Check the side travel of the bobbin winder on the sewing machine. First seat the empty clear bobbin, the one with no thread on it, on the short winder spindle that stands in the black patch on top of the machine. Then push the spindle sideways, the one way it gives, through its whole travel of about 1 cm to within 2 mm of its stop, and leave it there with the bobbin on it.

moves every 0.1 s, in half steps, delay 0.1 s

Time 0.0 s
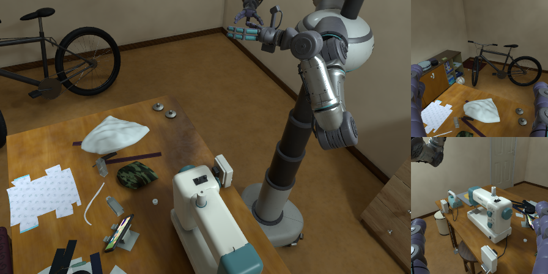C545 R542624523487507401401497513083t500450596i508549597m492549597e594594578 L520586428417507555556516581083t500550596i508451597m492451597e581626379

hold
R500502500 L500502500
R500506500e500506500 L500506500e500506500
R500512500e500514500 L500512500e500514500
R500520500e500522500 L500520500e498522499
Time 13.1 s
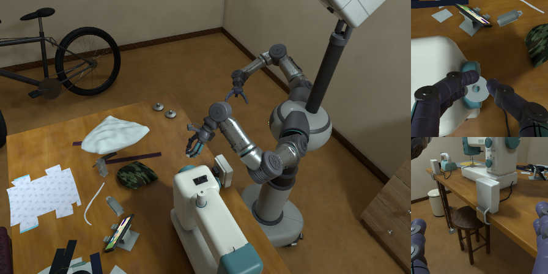C545 R542719523487507401401497513083t500450596i508549597m492549597e595690578 L494683408442576470471515594009t500511596i508494595m492486597e552683391

L560484437495504511500t500491496i500503499m500514495
L548498445497504505500
L535506454497502503500
L521510466t500490496m500515495
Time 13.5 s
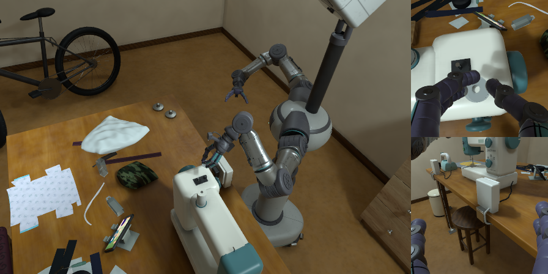C545 R542719523487507401401497513083t500450596i508549597m492549597e595690578 L504682396437572469473517595009t500510595i508495595m492486597e559692384

L512508478500500500500
L505504491
hold
L500500500
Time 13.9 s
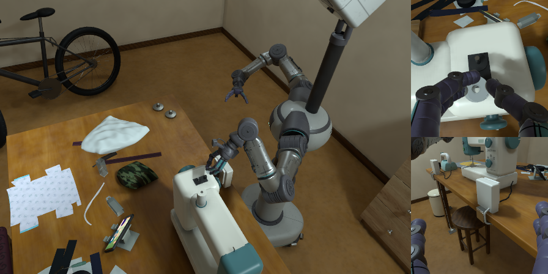C545 R542719523487507401401497513083t500450596i508549597m492549597e595690578 L506683393437572469473517595009t500510595i508495595m492486597e560694383

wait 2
L493500496499500498500
L481502493497500495500
L474504489497500495500
L471504486496500493500
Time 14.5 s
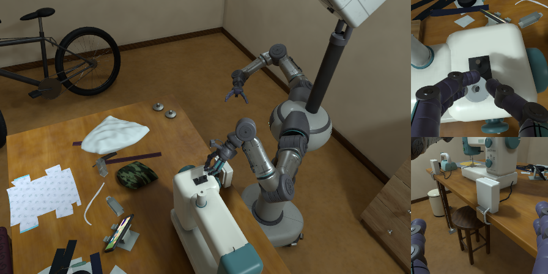C545 R542719523487507401401497513083t500450596i508549597m492549597e595690578 L503683392439573468473518595009t500510595i508495595m492486597e559693383

L472506488496500493500
L477506492497500495500
L487506494499500498500
L495504497
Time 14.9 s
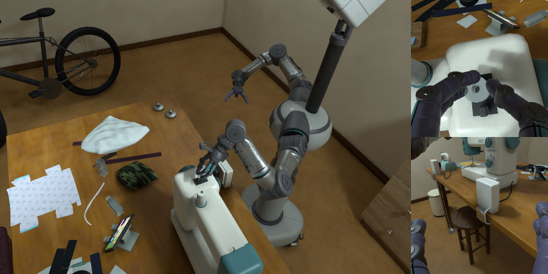C545 R542719523487507401401497513083t500450596i508549597m492549597e595690578 L498685389442575467474522594009t500510595i508495595m492486597e558691385

L498502499
hold
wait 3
L500502500
L501504498
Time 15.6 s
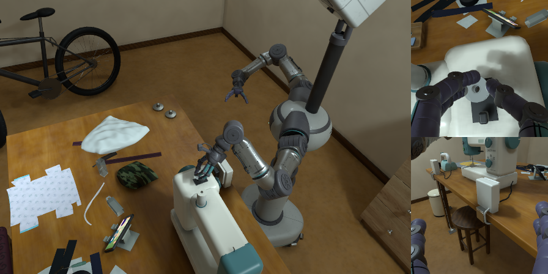C545 R542719523487507401401497513083t500450596i508549597m492549597e595690578 L497685389442575467474522594009t500510595i508495595m492486597e558691384

L501506498
L502508501
L502510501
L500512500
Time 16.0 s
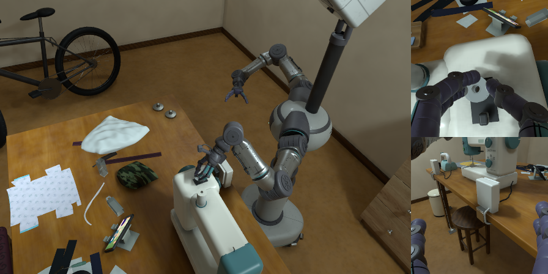C545 R542719523487507401401497513083t500450596i508549597m492549597e595690578 L497687389442575467474522594009t500510595i508495595m492486597e558693384

L500512500
L500510500
L500510500
L500508500
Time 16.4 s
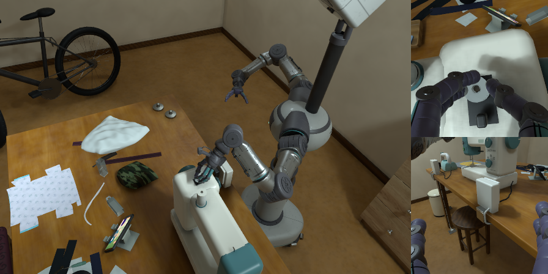C545 R542719523487507401401497513083t500450596i508549597m492549597e595690578 L497689389442575467474522594009t500510595i508495595m492486597e559694383

hold
Lt500491497i500503499m500516494
Lt500490496i500504498m500517493
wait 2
L500500500t500495498i500502499m500509497
L500498500t500499500i500500501m500500501
Lt500501500i500499500m500499500
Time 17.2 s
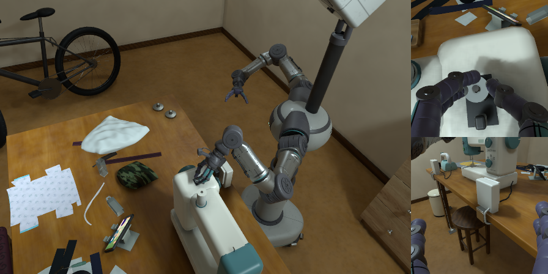C545 R542719523487507401401497513083t500450596i508549597m492549597e595690578 L497690389442575467474522594009t500511596i508495595m492486597e559694383

hold
Lt500501500i500498500m500500499
Lt500501500i500498500m500499500
Lt500506500i500494501m500495500
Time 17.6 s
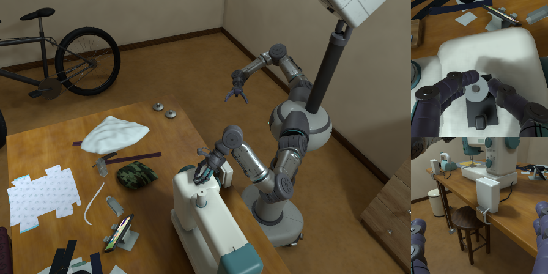C545 R542719523487507401401497513083t500450596i508549597m492549597e595690578 L497690389442575467474522594012t500512596i508494595m492484597e559694383

Lt500509500i500489501m500493500
Lt500507500i500489501m500495499
Lm500499500
Li500495501
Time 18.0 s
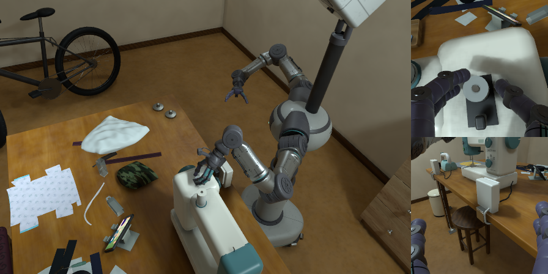C545 R542719523487507401401497513083t500450596i508549597m492549597e595690578 L497690389442575467474522594027t500520596i508484596m492478597e559694383

L502498501502500501500m500502500
L501498502511500505500
L499500504517500507500
L498500508
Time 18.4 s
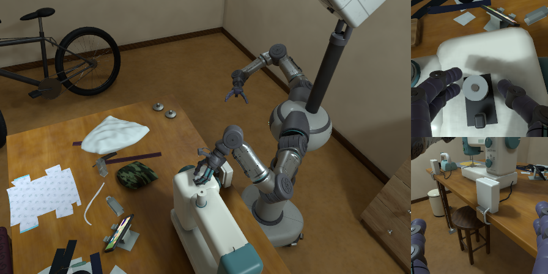C545 R542719523487507401401497513083t500450596i508549597m492549597e595690578 L497690390440575472474515595028t500520596i508481597m492480597e559695383

L495500509
L495500511
L495500511
L495500511
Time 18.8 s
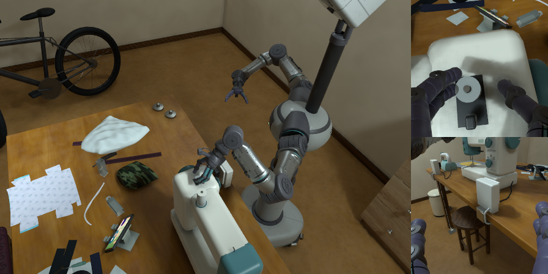C545 R542719523487507401401497513083t500450596i508549597m492549597e595690578 L496690391440575473473514595030t500520596i508481597m492477597e559694383

L498500508m500504499
L499500504
hold
L499498502m500502500
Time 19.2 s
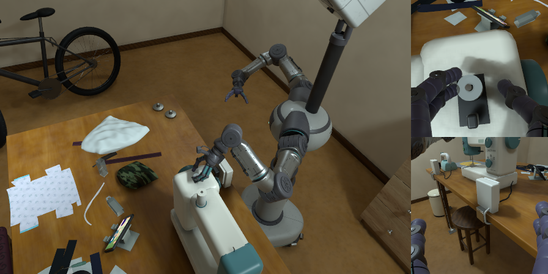C545 R542719523487507401401497513083t500450596i508549597m492549597e595690578 L496690393440575473474514595029t500520596i508481597m492479597e558694384

hold
Lm500503500
hold
Lt500502500i500498500m500503500
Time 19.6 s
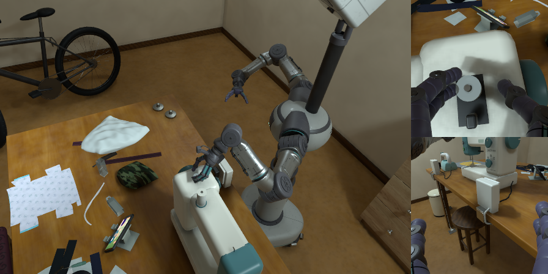C545 R542719523487507401401497513083t500450596i508549597m492549597e595690578 L496690393440575473474514595029t500520596i508481597m492478597e558693384

L501494496t500505500i500495500m500499500
L503486495t500508500i500491500m500494500
L507472496501500498500t500511500i500489500m500489499
L509456498501500496500t500512500i500488500m500487500
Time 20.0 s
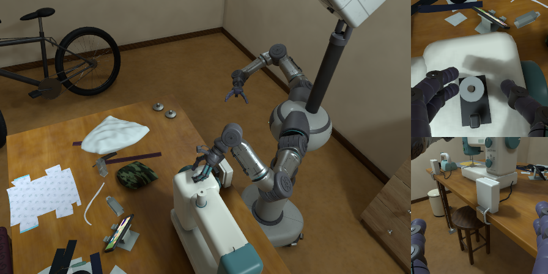C545 R542719523487507401401497513083t500450596i508549597m492549597e595690578 L496687392441576473474514596042t500527596i508474597m492474597e558692384

L514440502502500492500t500512500i500488500m500487500
L523430508503502488500t500512500i500488500m500488500
L529436514503502488500t500512500i500488500m500488500
L533448517503500490500t500512500i500488500m500488500e512446518
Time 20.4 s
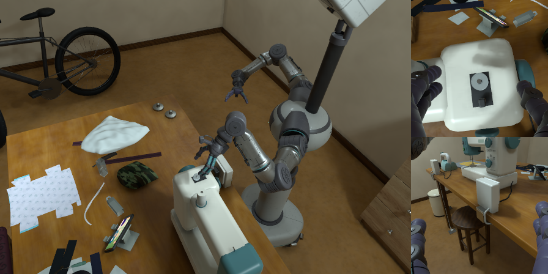C545 R542719523487507401401497513083t500450596i508549597m492549597e595690578 L500675393445580475475514596067t500540596i508461597m492461597e556682389

L531462515502500492500i500491499e524450511
L527474509502500494500e523464506
L515486506
hold
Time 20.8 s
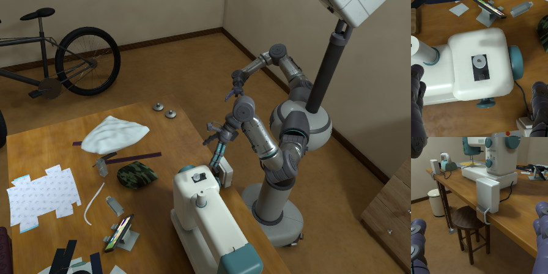C545 R542719523487507401401497513083t500450596i508549597m492549597e595690578 L506667396449583476476513596083t500550596i508451597m492451597e560674390

hold
hold
hold
hold
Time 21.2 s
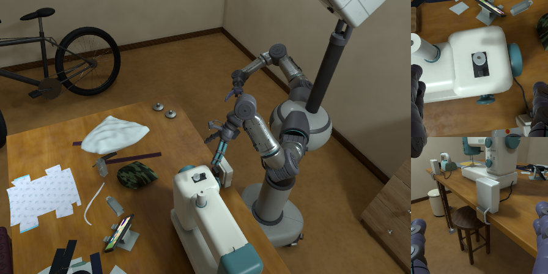C545 R542719523487507401401497513083t500450596i508549597m492549597e595690578 L506667396449583476476513596083t500550596i508450596m492451597e560674390

hold
hold
hold
hold
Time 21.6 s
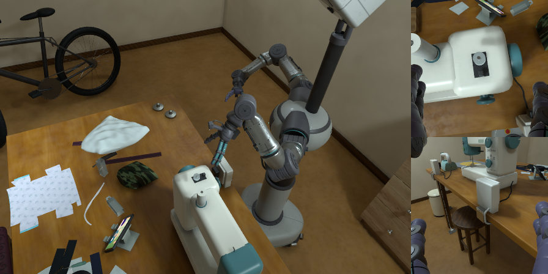C545 R542719523487507401401497513083t500450596i508549597m492549597e595690578 L506667396449583476476513596083t500550596i508450596m492451597e560674390

done
